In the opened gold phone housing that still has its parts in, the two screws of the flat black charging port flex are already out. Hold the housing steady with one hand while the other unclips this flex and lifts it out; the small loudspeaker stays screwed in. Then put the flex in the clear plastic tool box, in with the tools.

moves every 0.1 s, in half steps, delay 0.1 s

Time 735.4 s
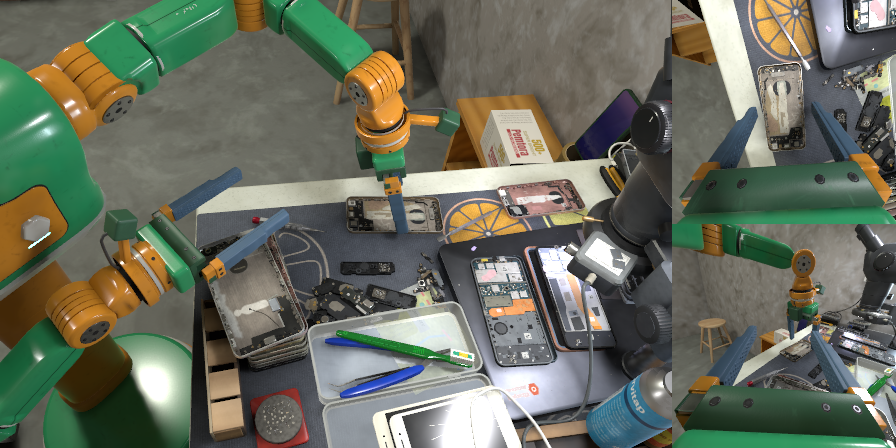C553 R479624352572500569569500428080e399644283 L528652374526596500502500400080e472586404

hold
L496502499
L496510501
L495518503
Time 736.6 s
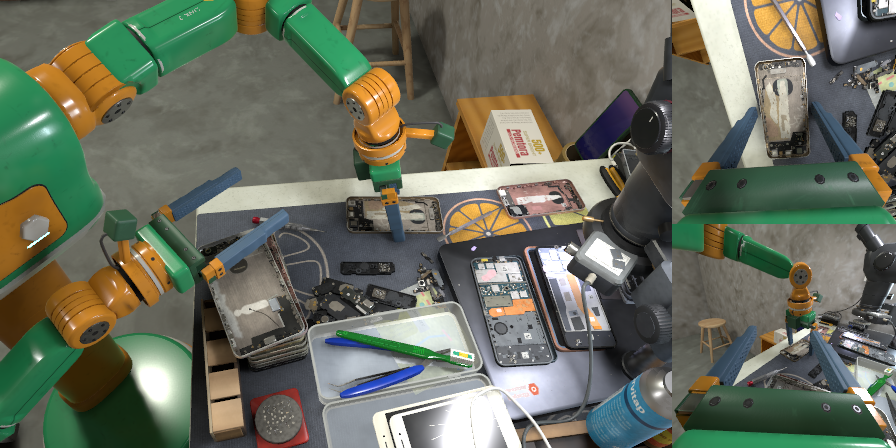C553 R479624352572500569569500428080e399643283 L528658374526596500502500400080e473587404

hold
hold
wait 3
L498500501502500500495
hold
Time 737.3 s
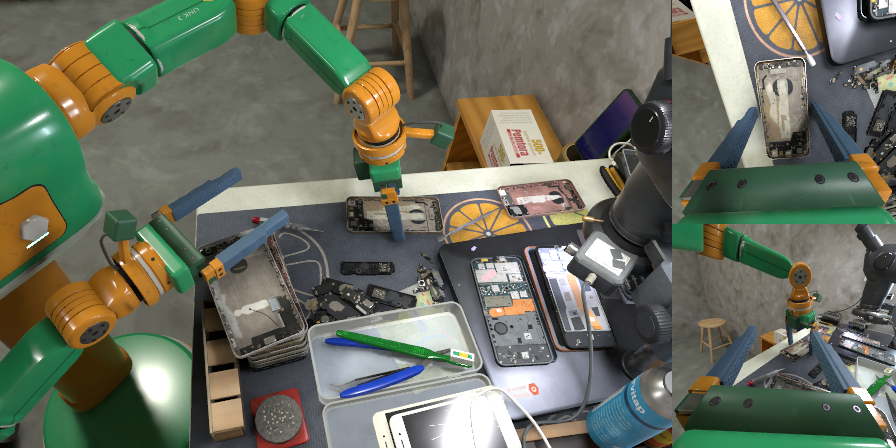C553 R479624352572500569569500428080e399643283 L528658374526596500502499400080e473587404

L498500501502498500495
hold
L498502500500500500495
hold
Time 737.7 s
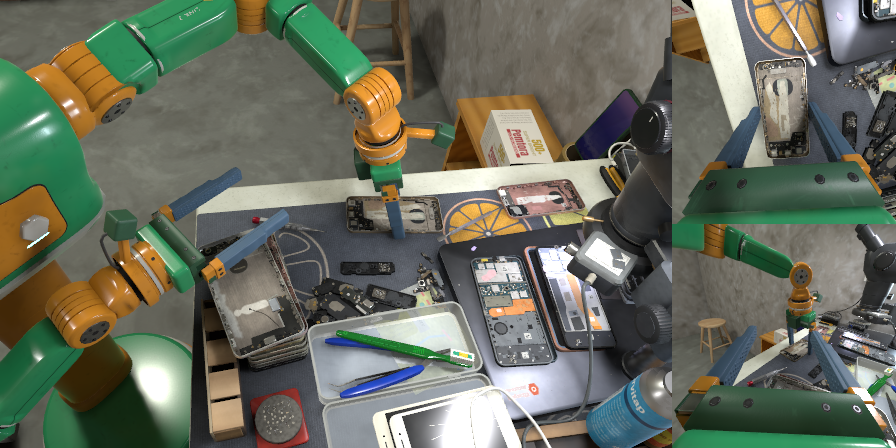C553 R479624353572500569569500428080e399643283 L528658374526597501503500400070e473587404

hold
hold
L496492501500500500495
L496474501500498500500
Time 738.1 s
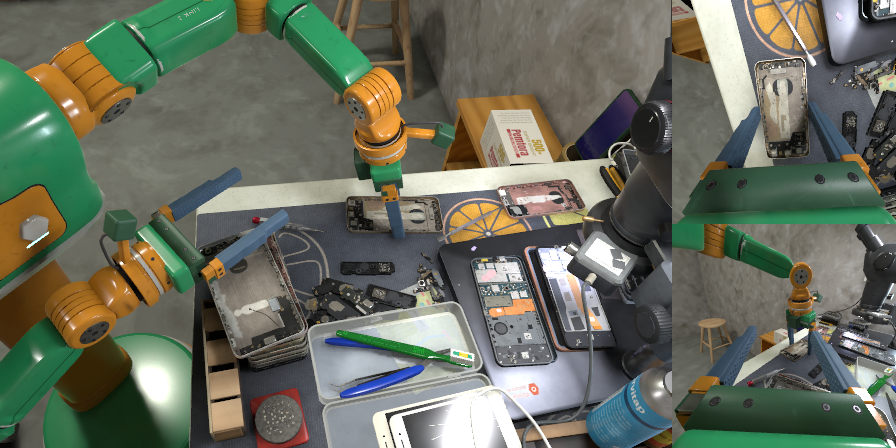C553 R479624352572500569569500428080e399643283 L528658374526597500502500400069e473587404

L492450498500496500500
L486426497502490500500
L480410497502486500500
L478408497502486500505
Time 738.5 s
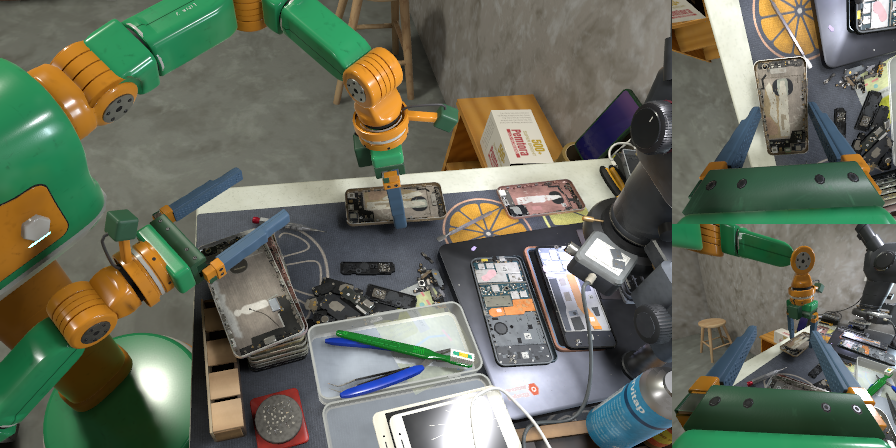C553 R480624353572500569569500428080e399643282 L526648374526597501506500400070e471586405

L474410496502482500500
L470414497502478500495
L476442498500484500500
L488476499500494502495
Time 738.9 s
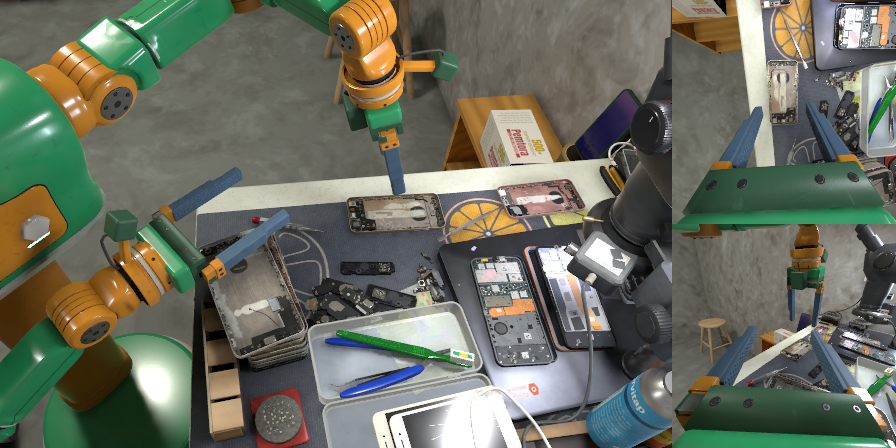C553 R480624352572500569569500428080e399643283 L522629373526596505519500402060e470580405

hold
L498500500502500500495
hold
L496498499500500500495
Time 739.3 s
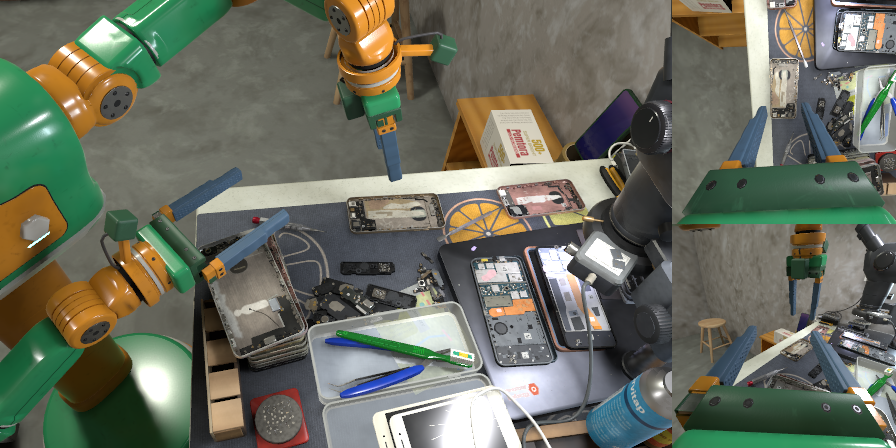C553 R480624353572500569569500428080e399643283 L520627373525597506522500402050e469578404

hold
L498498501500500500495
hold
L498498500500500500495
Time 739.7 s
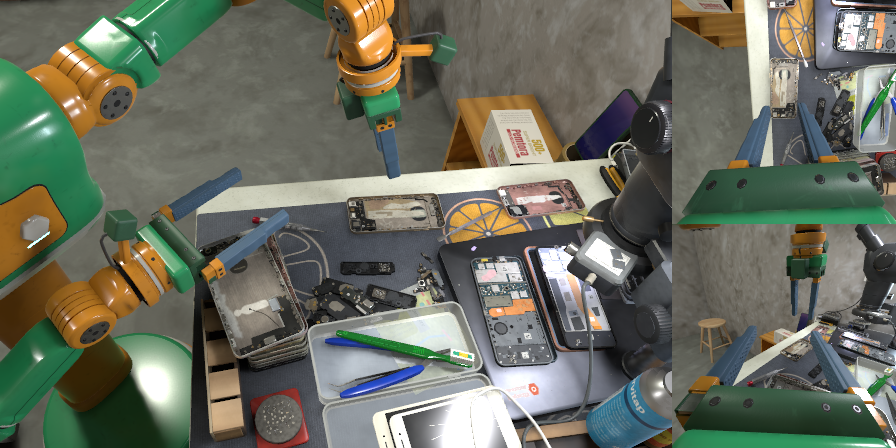C553 R479624352572500569569500428080e399643283 L520626373525597506522500402040e469578404

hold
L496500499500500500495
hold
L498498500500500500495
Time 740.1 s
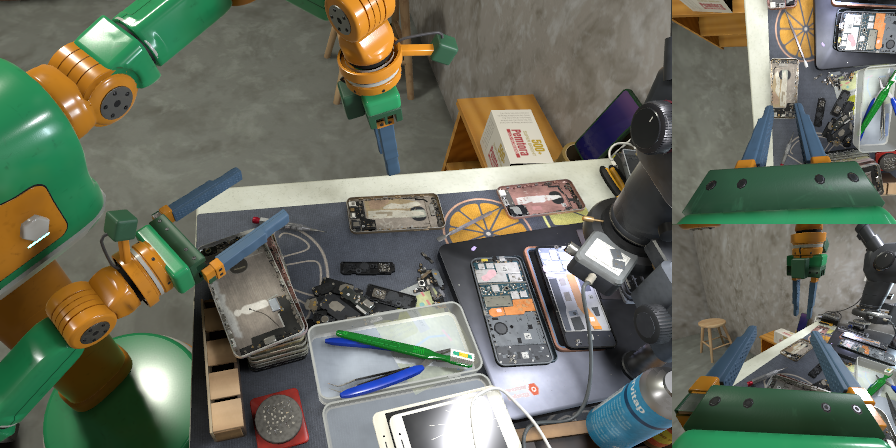C553 R479624352572500569569500428080e399643283 L520626373525597506522500402030e469578404

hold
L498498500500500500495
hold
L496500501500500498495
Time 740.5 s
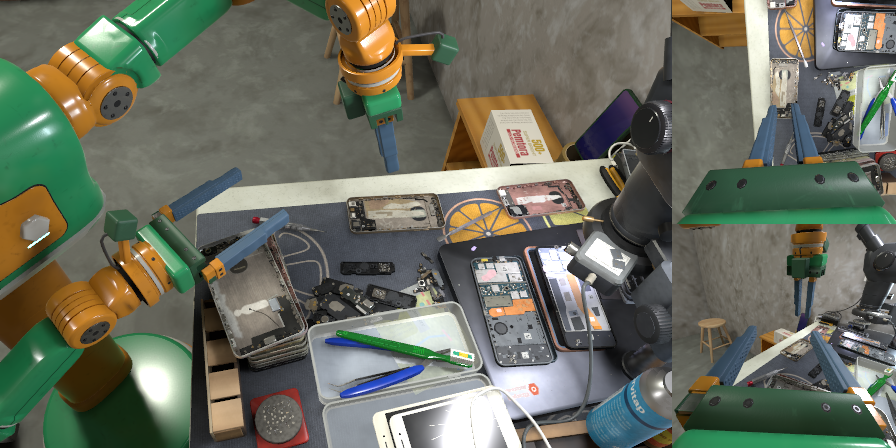C553 R479624352572500569569500428080e399643283 L520626373525597506522500402020e469577404

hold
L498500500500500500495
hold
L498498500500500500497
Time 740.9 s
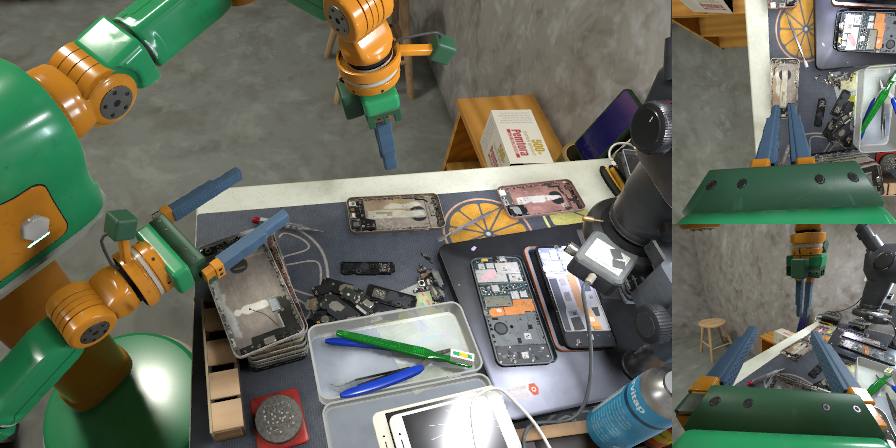C553 R479624353572500569569500428080e399643283 L520626373525597506522500402010e469578404

hold
L500510500500502500540
L508540502499506504540
L519570505499510506540
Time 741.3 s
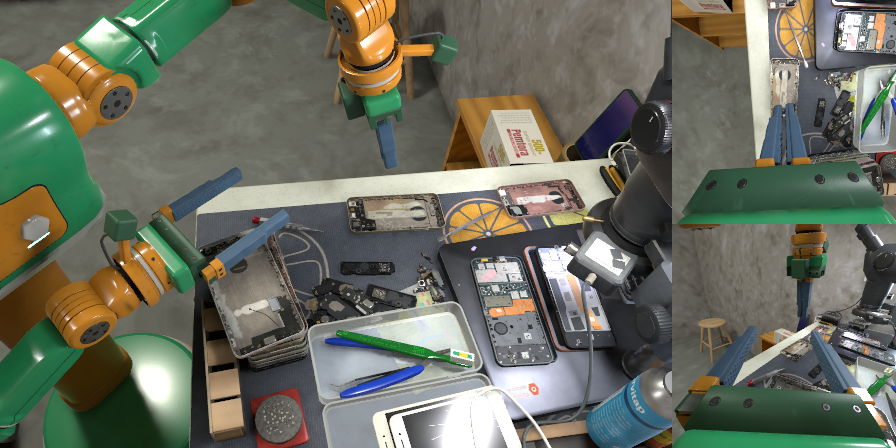C553 R479624352572500569569500428080e399643283 L521627373525597506521500402006e470578404

L527592509498512508540
L527594509498512508536
L521576505497510505500
L516550504498508501500
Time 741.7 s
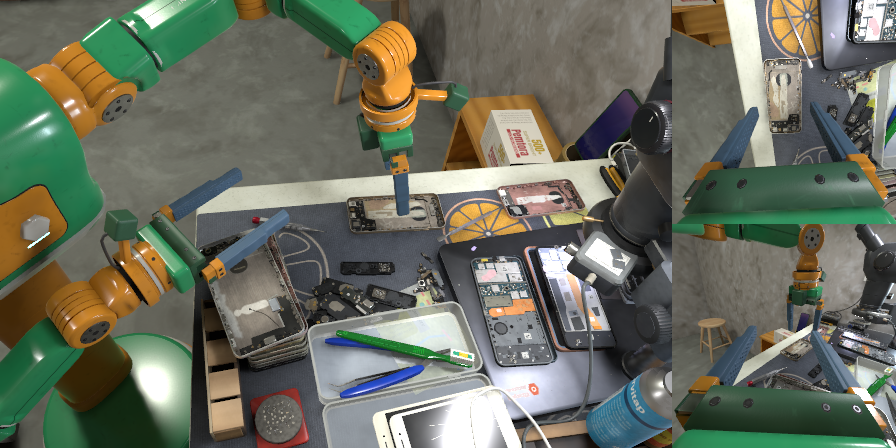C553 R480624353572500569569500428080e399643283 L526645375519598503513501401080e473581402

L506522501
hold
hold
hold
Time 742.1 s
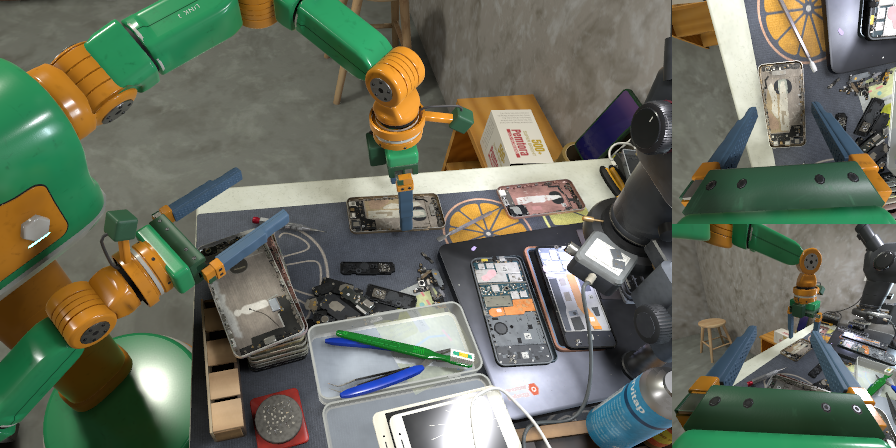C553 R479624352572500569569500428080e399643283 L528651375518598502510500400080e475582400

L496504501
L490516500
L488522499
L492518500
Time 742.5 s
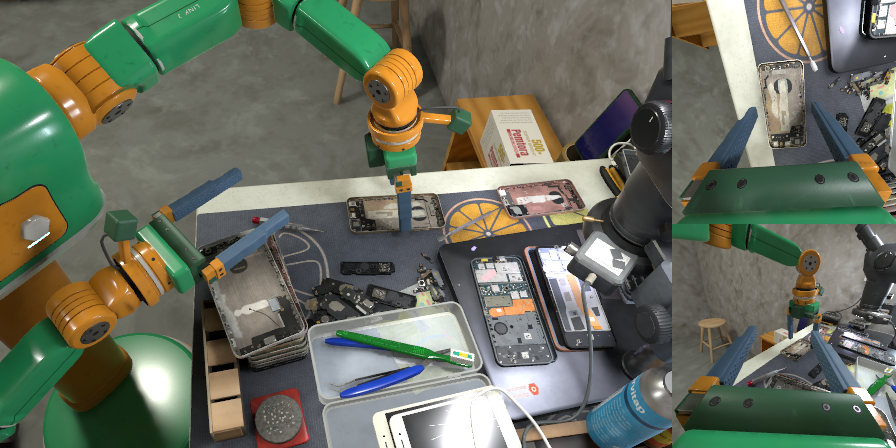C553 R479624352572500569569500428080e399643283 L528653375518598502510500400080e475583400

L494514499500500502500
L496514499
L498514500
L498508501
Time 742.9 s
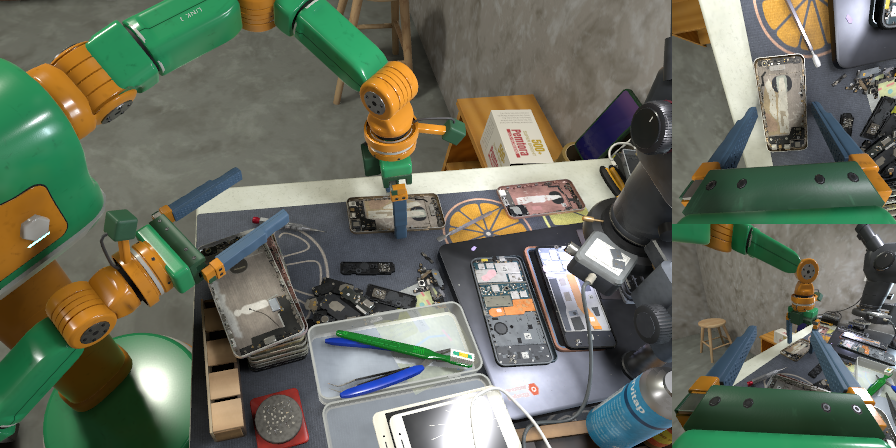C553 R479624352572500569569500428080e399643283 L527657375517599502510500400080e475584400

L496502501
L496502501
hold
hold
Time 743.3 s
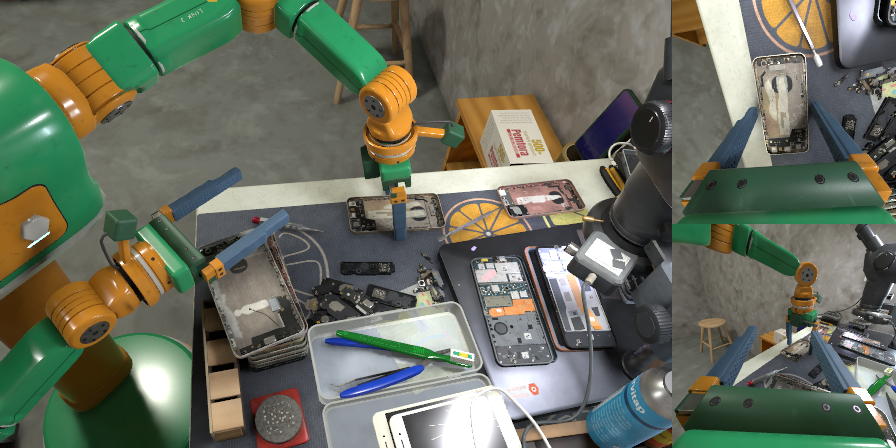C553 R479624352572500569569500428080e399643283 L527658375517598501510499400080e475584400

hold
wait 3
L498502500502500500494
hold
L498502501502500500494
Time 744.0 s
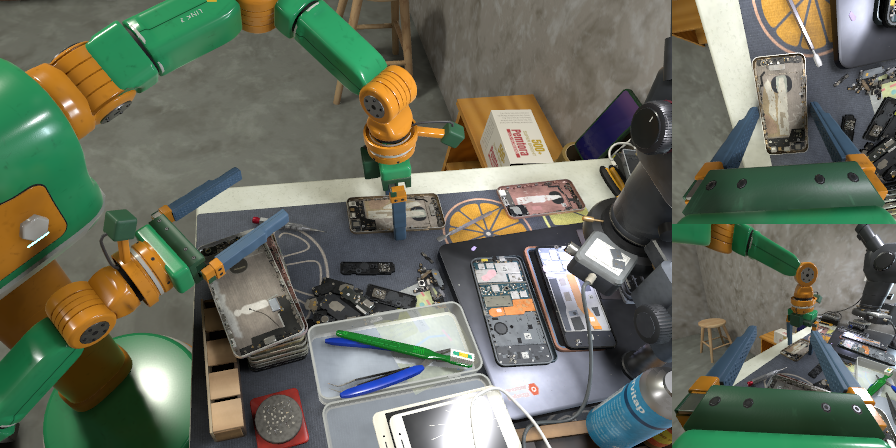C553 R479624352572500569569500428080e399643283 L527658375517598501510500401074e475584400

hold
L498502501500500500494
hold
hold
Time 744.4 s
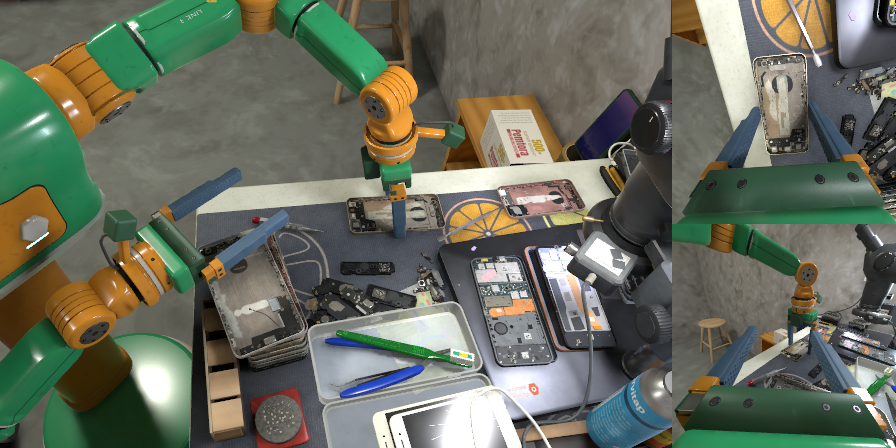C553 R479624352572500569569500428080e399643283 L527658375517599501510500401069e476584399

hold
L498502501500500498494
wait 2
L496484501500500500500
L494466501
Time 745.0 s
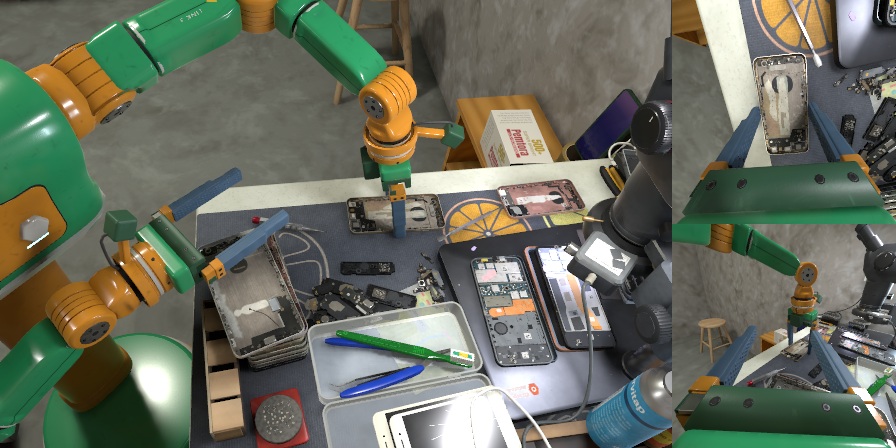C553 R479624352572500569569500428080e399643283 L527658375518598501510500401069e475584400

L490444498500496500500
L484430496502492500500
L480424497502490500500
L480424497500488500500
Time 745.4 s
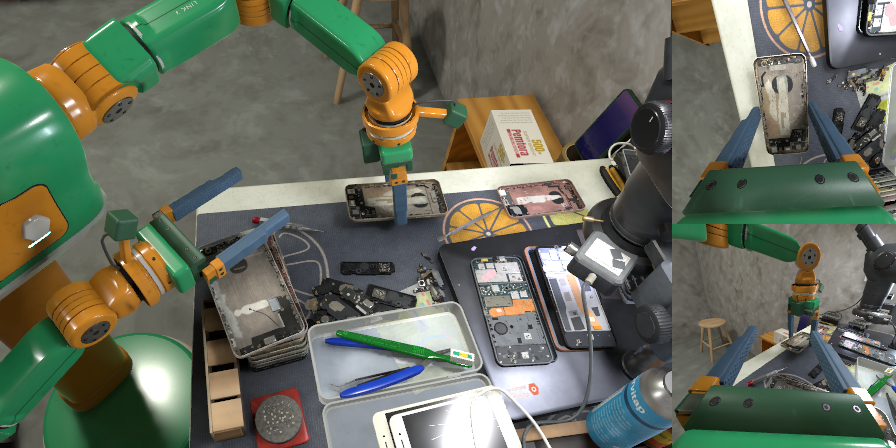C553 R480624353572500569569500428080e399643282 L526648375518598502513500401069e473582402

L480426497500486502500
L476426496501486502500
L470432495502482500500
L465444493502478500500
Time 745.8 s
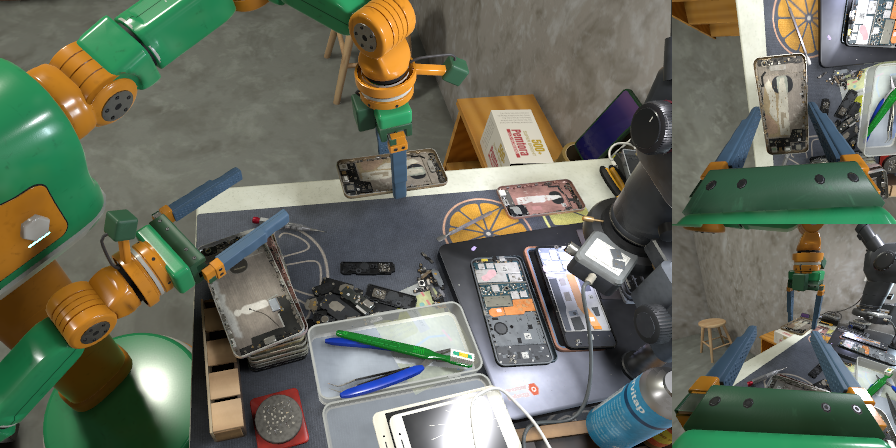C553 R480624353572500569569500428080e399643282 L522632374517598503522499402069e471578403

L460466494501476502500
L456486493500474502500
L456496495500472502500
L456498495500472502500
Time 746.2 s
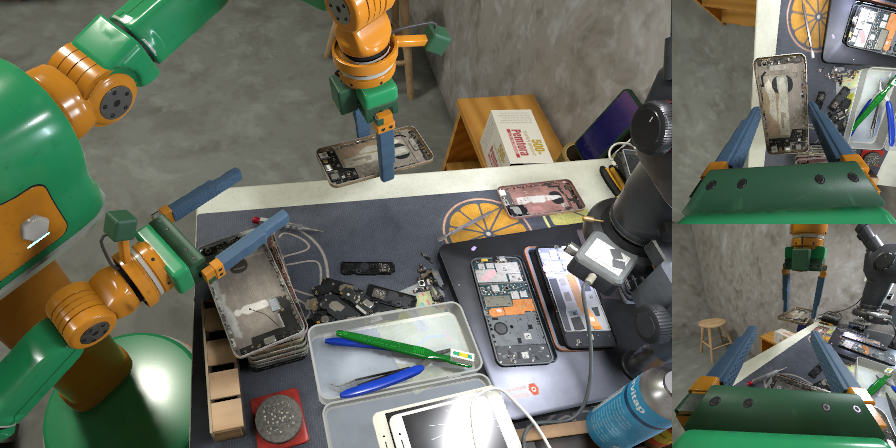C553 R479624352572500569569500428080e399643283 L514624373517598507538500408069e469575404

L454500493501472502500
L454500493501474502500
L456500493500476502500
L460500494500476502500
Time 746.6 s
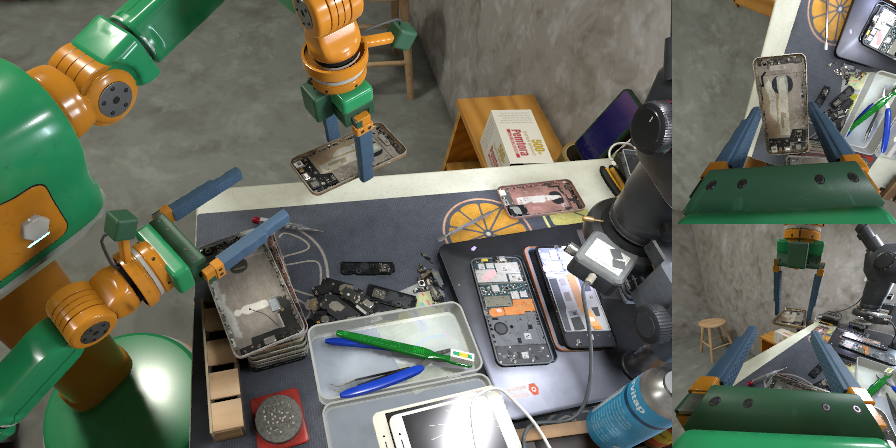C553 R479624352572500569569500428080e399643283 L506624371515598510556500417069e467575405

L466500496500480502500
L474498498500484502500
L482498498500490502500e494490501
L488500497500494502500e494486499
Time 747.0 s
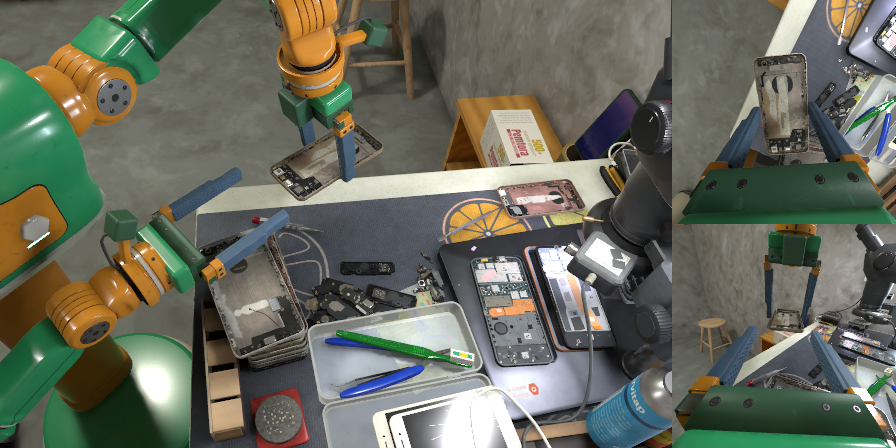C553 R479624352572500569569500428080e399643283 L499624371513598512567500426069e466576406

L492500498
hold
hold
hold
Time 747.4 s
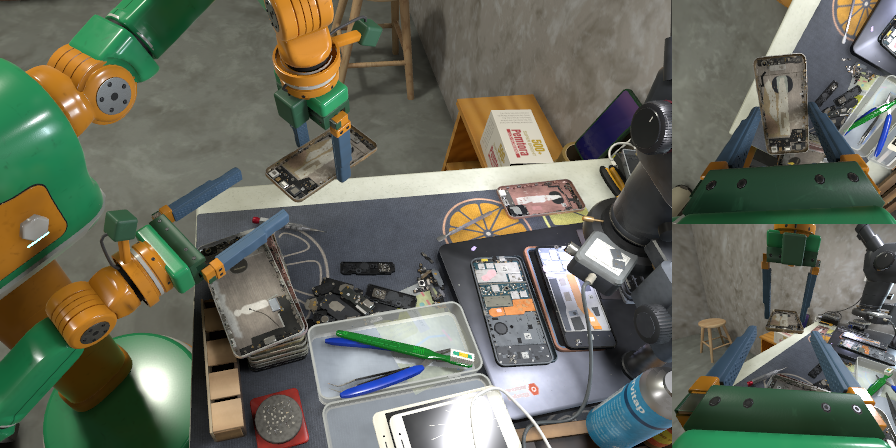C553 R479624352572500569569500428080e399643283 L498624370512599512569500428069e466574406

Re506496493
Re510492486
R500504502
R508514508500502500500
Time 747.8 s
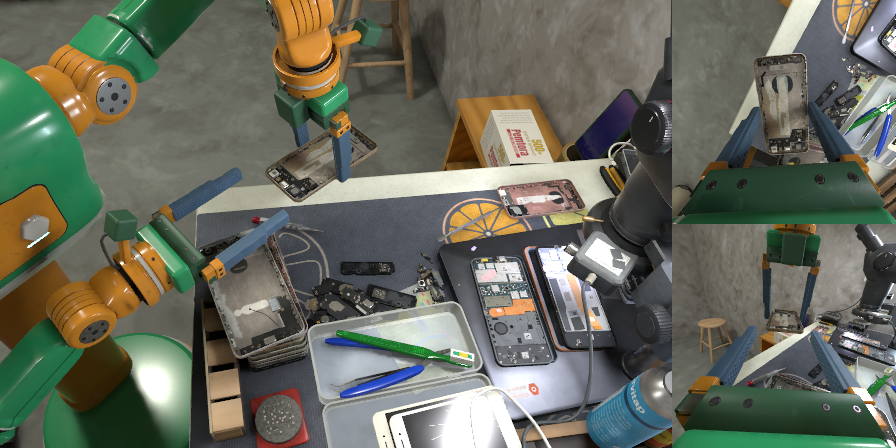C553 R480624352572500569569500428080e399643281 L498624370512599512569500428069e466574406

R517518515
R520512519500502500500
R520502519
R519500521e524490518
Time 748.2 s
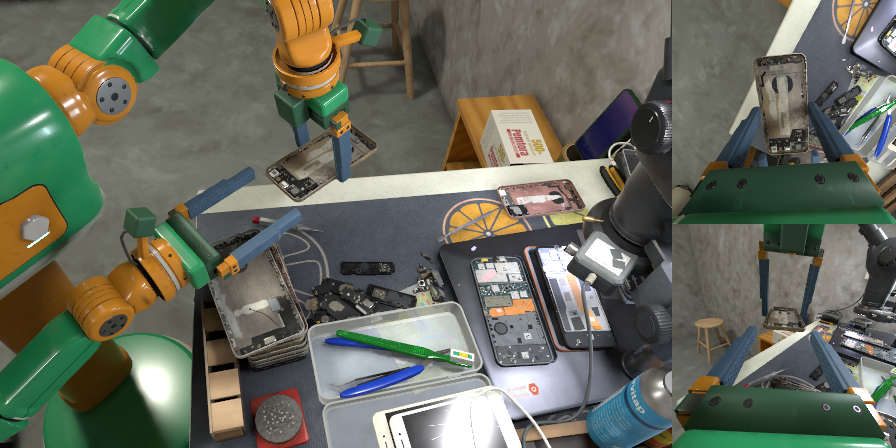C553 R484627356573500568568500427080e401642284 L498624370512599512569500428069e466574406

R521498524
R521498522
R520498519
R515500516
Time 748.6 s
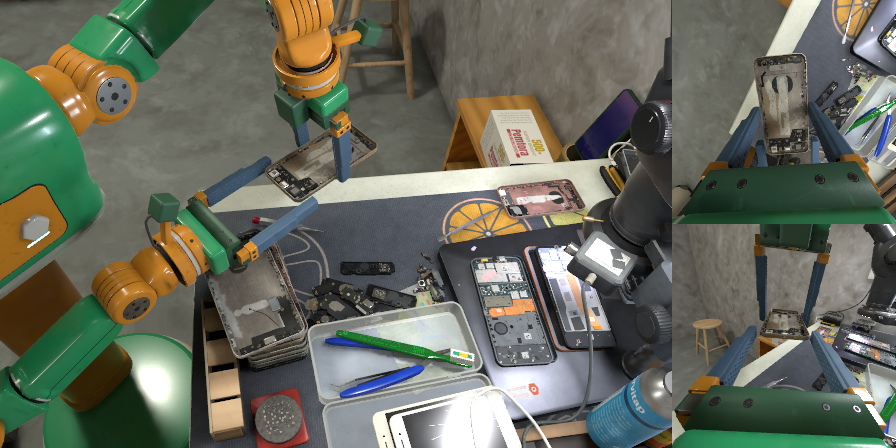C553 R489627360573500568568500427080e406640288 L498624370512599512569500428069e466574406

R509500513
R504498507
R501498502
hold
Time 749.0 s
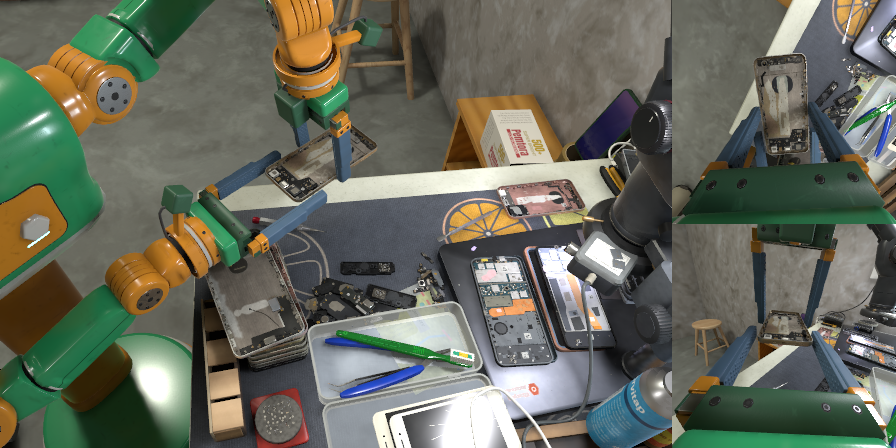C553 R491627363573500568568500427080e409639291 L498624370512599512569500428069e466574406

hold
R498500500500500500460
R498500500500500500460
R498498501500500500490
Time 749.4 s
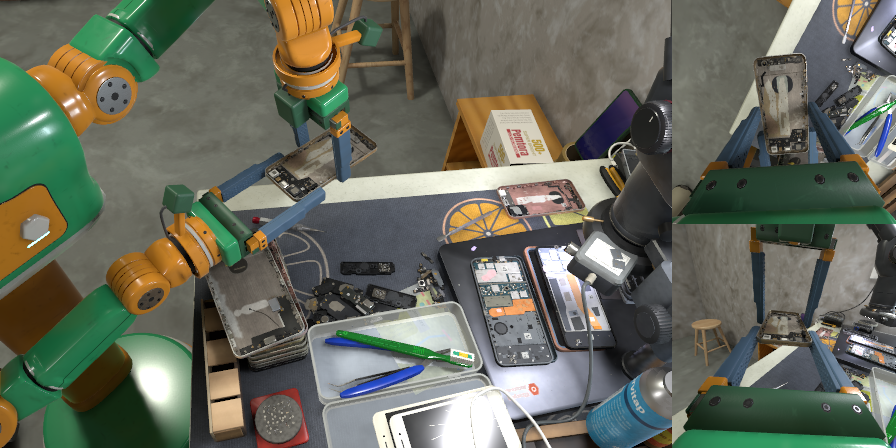C553 R491627363573500568568500427069e409639291 L498624370512599512569500428069e466574406

R496498501500500500490
R496500501500500500490
hold
hold
R498498500
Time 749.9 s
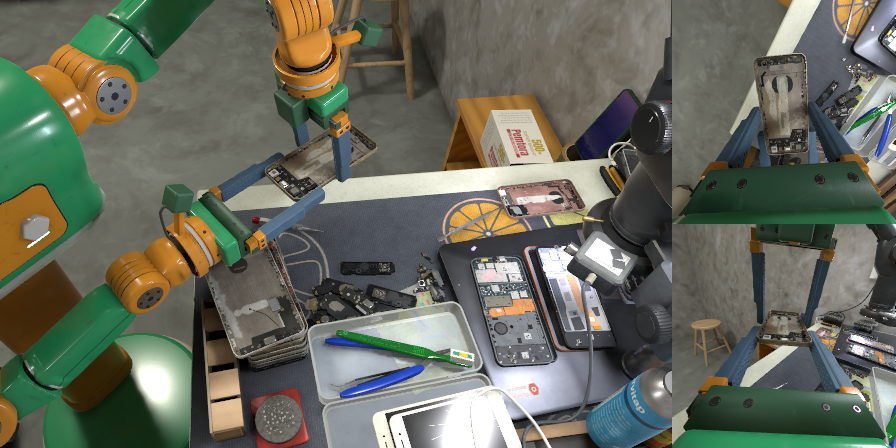C553 R491627363573500568568500427069e409639291 L498624370512599512569501427069e466574406

hold
hold
L496500499500500498511
hold
